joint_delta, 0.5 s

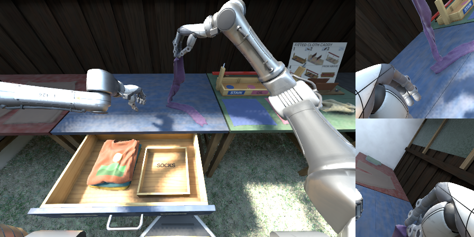R joints 74 38 -31 95 82 -65 5, 717 -2 1125, 16 39 -91, 45 79 42, 0, tips 18 48 132, 26 59 136, 6 59 135, -11 53 132. L joints 87 76 -96 129 44 -45 74, 622 201 908, 10 -4 -99, -93 36 -10, 35, tips 14 -25 135, 25 -76 136, 6 -76 135, -12 -77 132. Torso joints 601. Base. Head 0 45. Camera 137 1 1302, 70 0 -71, 0 -100 0

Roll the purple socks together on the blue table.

R508498501491505497496500t503527486i495480491m500490496r500500500 L500500500500500500500501t500500500 B500500500 E499500
